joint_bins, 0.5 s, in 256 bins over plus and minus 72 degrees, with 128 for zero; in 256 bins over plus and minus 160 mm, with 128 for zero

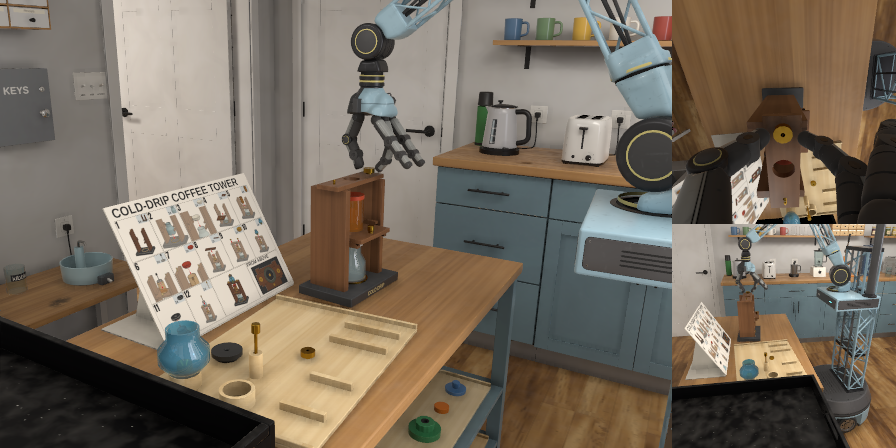R joints 19 24 16 105 -7 53 -167, 682 -59 1103, -1 1 -100, -98 20 1, 37, tips 0 -31 176, 30 122 160, 0 29 178, -30 125 157. Torso joints 548. Camera 105 1268 1358, 43 -86 -28, -89 -45 1

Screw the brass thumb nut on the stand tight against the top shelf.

127 128 127 128 129 128 134 30 128 133 128 128 128 128 128 121 128 128 128 128 128
